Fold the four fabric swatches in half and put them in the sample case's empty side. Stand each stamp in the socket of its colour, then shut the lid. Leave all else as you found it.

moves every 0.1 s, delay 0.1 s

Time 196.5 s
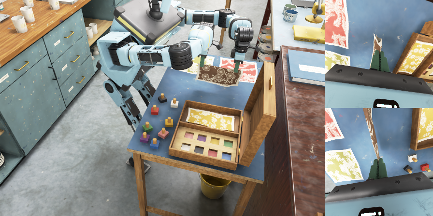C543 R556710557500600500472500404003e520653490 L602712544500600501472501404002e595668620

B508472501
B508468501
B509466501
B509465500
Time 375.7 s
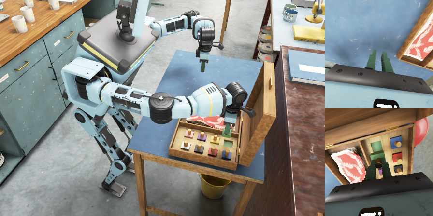C543 R574726448500600499471500404016e500675430 L557714550500600501485501401016e545672625

hold
hold
R505503499
R510508498500499500500
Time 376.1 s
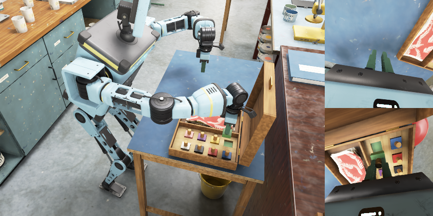C543 R575726448500600500471500404016e500675430 L557714550500600501485501401016e545672625

R510514498
R508518499
R504521499500499500500
R502521499
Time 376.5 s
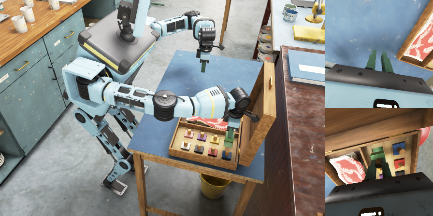C543 R579733447500600500472500404016e503677436 L557714550500600501485501401016e545672625

R501518499
R500513500
R500507500
hold
